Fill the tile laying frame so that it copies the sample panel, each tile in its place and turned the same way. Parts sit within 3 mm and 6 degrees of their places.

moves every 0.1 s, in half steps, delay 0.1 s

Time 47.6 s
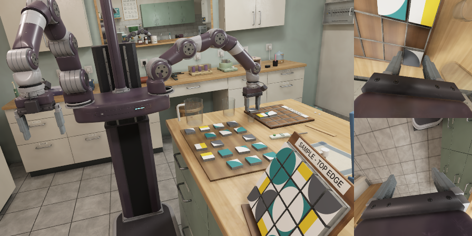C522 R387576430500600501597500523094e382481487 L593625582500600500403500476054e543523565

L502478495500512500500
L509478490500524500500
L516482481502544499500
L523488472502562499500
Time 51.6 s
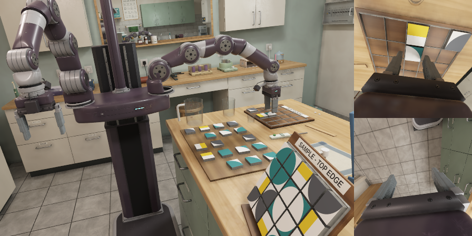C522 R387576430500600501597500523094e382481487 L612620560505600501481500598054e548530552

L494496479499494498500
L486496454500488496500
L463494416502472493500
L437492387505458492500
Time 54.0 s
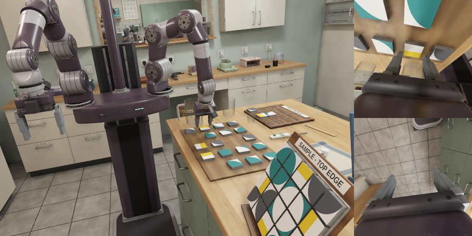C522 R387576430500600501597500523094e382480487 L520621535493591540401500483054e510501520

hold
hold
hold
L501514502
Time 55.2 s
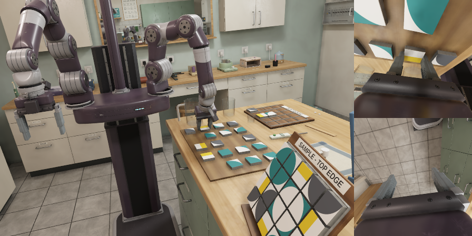C522 R387576430500600501597500523094e382480487 L521626535493591540401500483045e511506520

L504474500
L525468497500506500500
L551468493500516500500
L595474485500532500500
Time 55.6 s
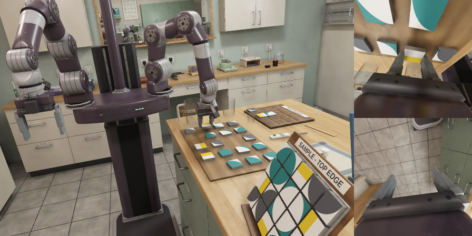C522 R387576430500600501597500523094e382480487 L524621534494591540401500486045e509503521

L635482477500544500500
L659488479499552498500
L668490484499554498500
L668492497500556496500
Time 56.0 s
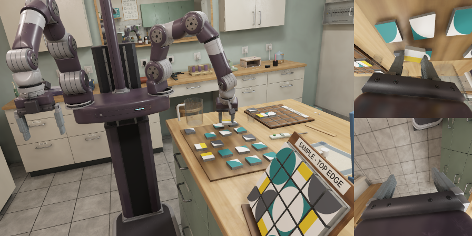C522 R387576430500600501597500523094e382480487 L548617531504592540401499513045e517503521

L664496509500558496500
L658496524499558496500
L655496539499558496500
L650496555499558496500
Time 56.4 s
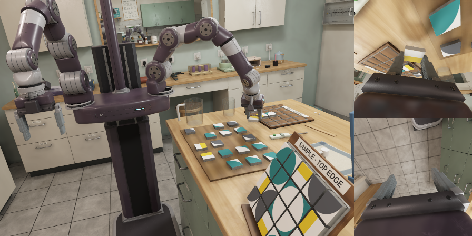C522 R387576430500600501597500523094e382480487 L586617533521592534417499555045e529510524

L645498570499558496500
L639498587499558496500
L635500598500556496500
L623502600500552496500
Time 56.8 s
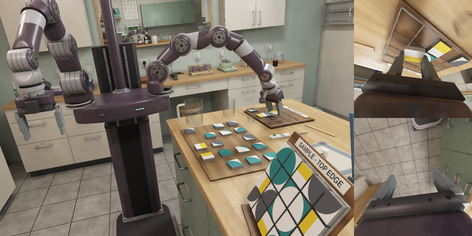C522 R388576430500600501597500523094e382480487 L616617548533592521446500584045e541519536

L607506593500546496500
L578508573500536496500
L551508549500524496500
L525504525500512496500
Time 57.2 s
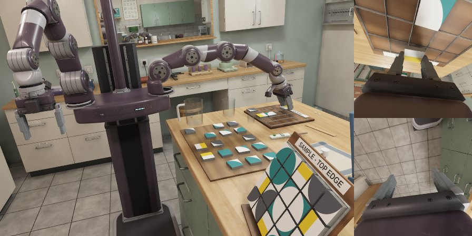C522 R388575430500600501597500523094e382480487 L636619565538592511473500596045e550537550

L507500508499504498500
L498500501
hold
L498500501
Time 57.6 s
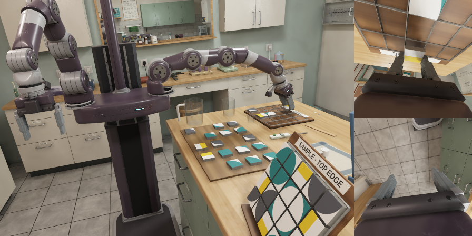C522 R387576430500600501597500523094e382480487 L638619567539591510476500597045e551544553

hold
hold
hold
hold
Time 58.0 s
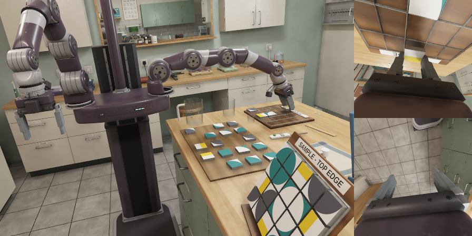C522 R387576430500600501597500523094e382480487 L638620567539591510476500597045e551544553

hold
L496496500
hold
L496496500
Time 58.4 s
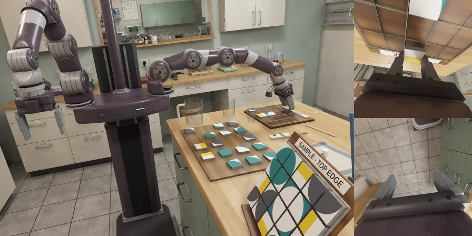C522 R387576430500600501597500523094e382480487 L638620567539591510476500597045e551544553

hold
hold
L497510499
L497522499
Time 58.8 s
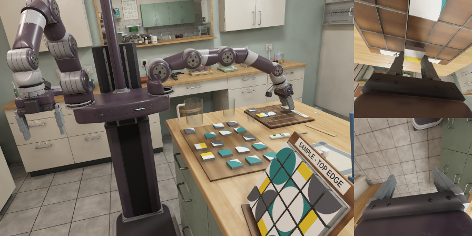C522 R387576430500600501597500523094e382480487 L638620567539591510476500597045e551543553

L498520501
L498510501500500500510
L496502501500500500509
hold
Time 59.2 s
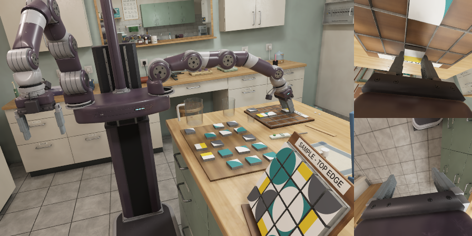C522 R387576430500600501597500523094e382480487 L638624567539592510476500597055e551547553

hold
L497496499
L497484499
L495472498
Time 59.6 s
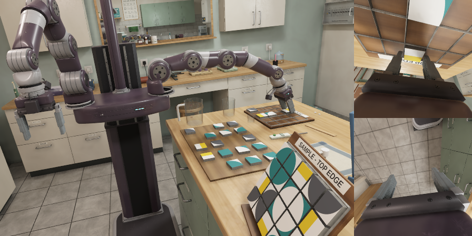C522 R387576430500600501597500523094e382480487 L638623567539592510476500597054e551547553

L484468487
L469470469
L443476443500502504500
L423484418498502507500
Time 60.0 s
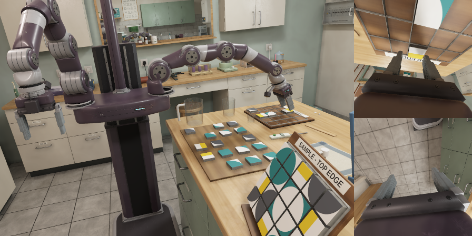C522 R387576430500600501597500523094e382480487 L635618564539591510476500597054e550537551

L410492400498504507500
L403496394498504507500
L400498393499502509500
L400498393497502510500
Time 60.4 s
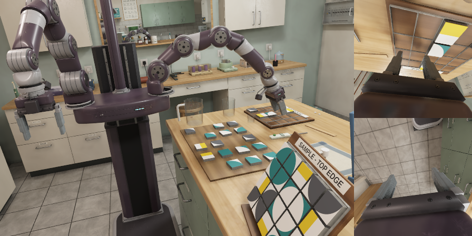C522 R387576430500600501597500523094e382480487 L616616542536593508478500598054e543520541

L400498393497502510500
L400498393497502510500
L400500393497504510500
L400500393497504510500
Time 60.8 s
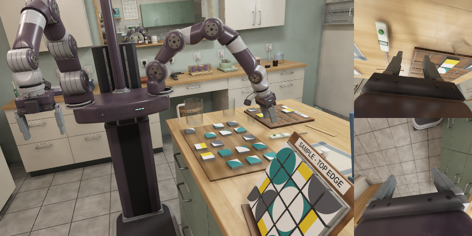C522 R387576430500600501597500523094e382480487 L596616519531595507479500598054e534511528

L400500393498502507500
L400500393498502507500
L400502393497504510500
L401506395497504510500
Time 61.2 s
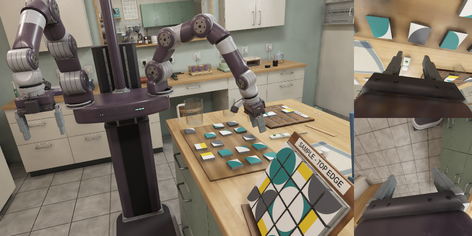C522 R387576430500600501597500523094e382480487 L575617497527596505482500598054e524507515

L408510401497502508500
L419514413498502507500
L440516433
L458516458498502505500
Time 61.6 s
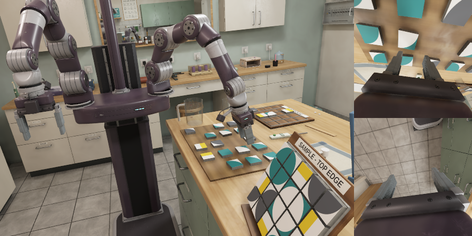C522 R387576430500600501597500523094e382480487 L558619477522597504483500599054e516507503

L479510478
L491504493
hold
L498500501
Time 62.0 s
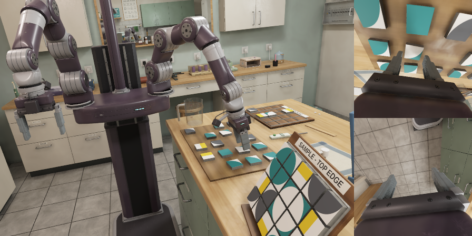C522 R387576430500600501597500523094e382480487 L554621473521598503484500599054e514509500

hold
hold
hold
hold
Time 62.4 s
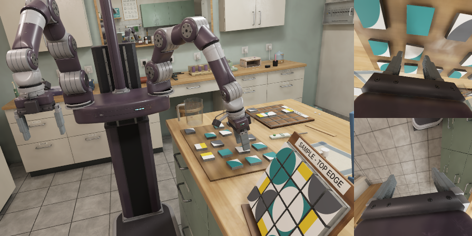C522 R387576430500600501597500523094e382480487 L554621473521598503484500599054e514509499

L500498504
hold
hold
hold
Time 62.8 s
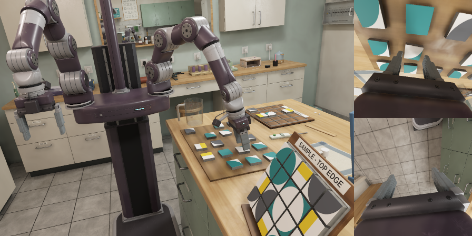C522 R387576430500600501597500523094e382480487 L554621473521598503484500599054e514509500

L498512501
L497526499
L497522499
L498510501500500500485
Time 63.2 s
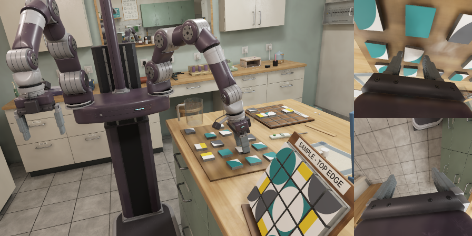C522 R387576430500600501597500523094e382480487 L554624473520598503484500599054e515511499

Le502500495
Re500504500 Le505500496
hold
L499496503500500500493
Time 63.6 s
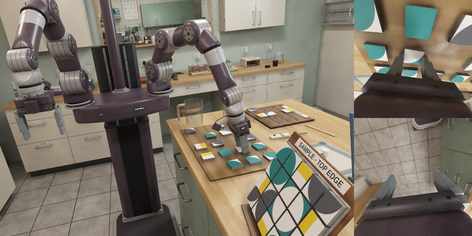C522 R387576430500600501597500523094e382480487 L554626473520598503484500599045e515511498

L499486503500500500504
L501474504
L511466517
L525466537
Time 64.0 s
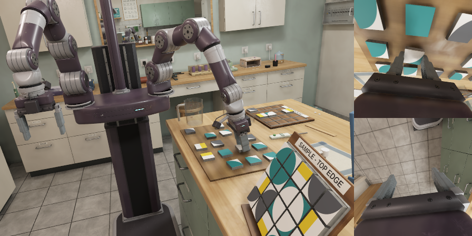C522 R387576430500600501597500523094e382480488 L554622473520598503484500599045e515510499

L550474567500498500500
L570482593
L586488610500496500500
L591492617
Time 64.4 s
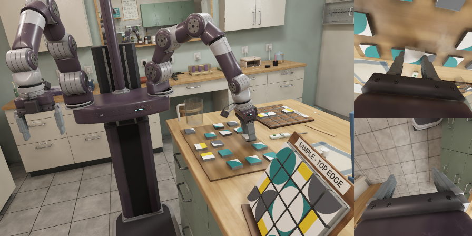C522 R387576430500600501597500523094e382480487 L566618488520598503483501599045e520506507

L591494619501496497500
L590494620
L590494622501496497500
L592496621
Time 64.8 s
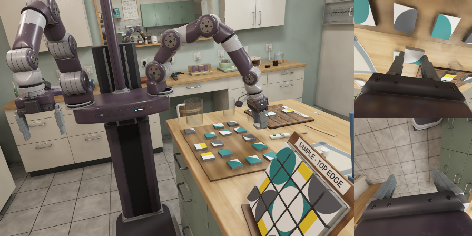C522 R387576430500600501597500523094e382480487 L583617510520598503481501598045e530507522

L592498621502496499500
L592498621
L592500621501496497500
L590502620
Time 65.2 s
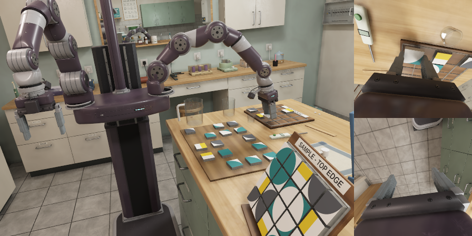C522 R387576430500600501597500523094e382480487 L605617537519598504479500598045e540514536

L584504611501496497500
L575506599
L554508573
L536508548
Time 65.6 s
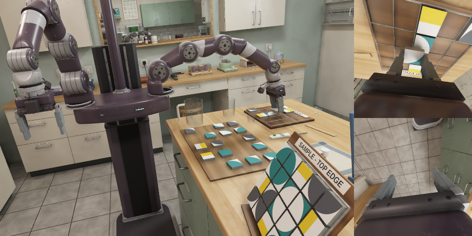C522 R387575430500600501597500523094e382480487 L621618559519598504476501597045e548530549

L518504523
L505502509
hold
L498500501
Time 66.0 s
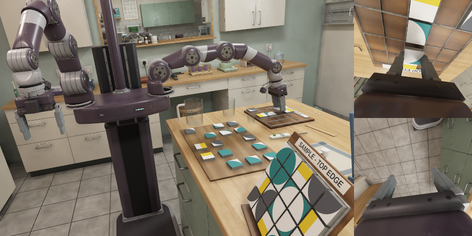C522 R387576430500600501597500523094e382480487 L625620564520598505476500597045e550538553

hold
hold
hold
hold
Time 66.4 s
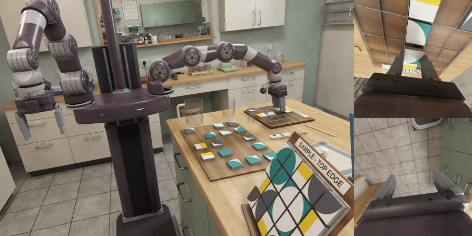C522 R387576430500600501597500523094e382480487 L625620564520598505476500597045e550538553

hold
hold
L497496499
hold
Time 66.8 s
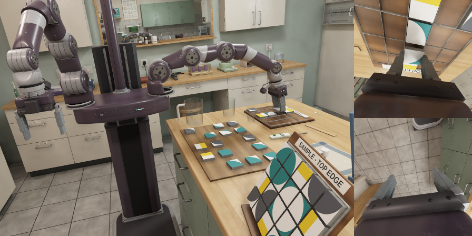C522 R387576430500600501597500523094e382480487 L625620564520598505476500597045e550538553

hold
hold
L498512501
L498524501
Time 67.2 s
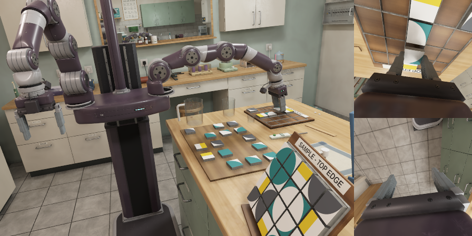C522 R387576430500600501597500523094e382480487 L625620564520598505476500597045e550538552

L498522501
L498512501500498500510
L498502501500498500509
hold
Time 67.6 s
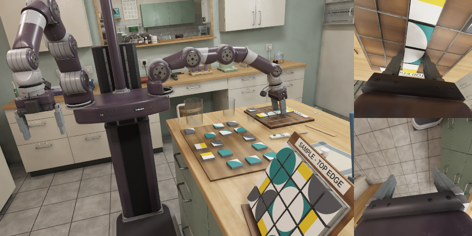C522 R387576430500600501597500523094e382480487 L625624564520598505476500597056e550541553

hold
L497494499
L497484499
L495472498
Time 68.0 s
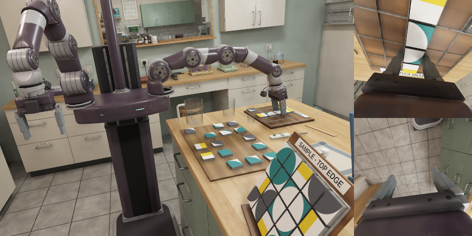C522 R387576430500600501597500523094e382480487 L625624564520598505475500597054e550541552

L487468484
L472470461
L453478428
L435484399501500502500
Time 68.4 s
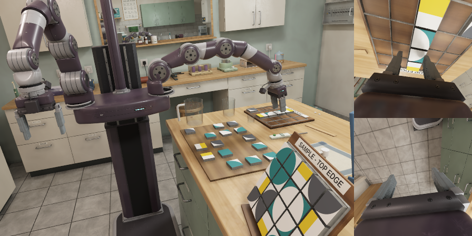C522 R387575430500600501597500523094e382480487 L622619558520598505475500597054e549533550

L424490382500498504500
L418494373
L417496369
L417498369499498503500
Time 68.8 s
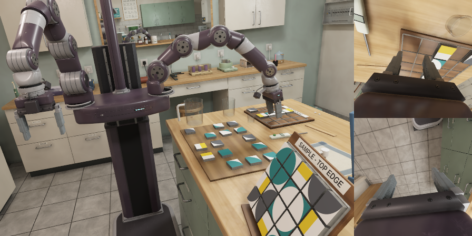C522 R387576430500600501597500523094e382480487 L606617533519598505475500597054e542519537

L417498369498498505500
L415498370
L417500369
L418504371499498503500
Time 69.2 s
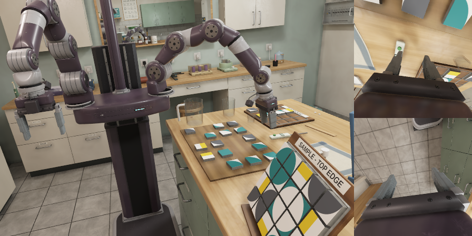C522 R387576430500600501597500523094e382480487 L592617509518598505473500596054e534512521

L423510380
L431512394498498505500
L448514422
L467512448
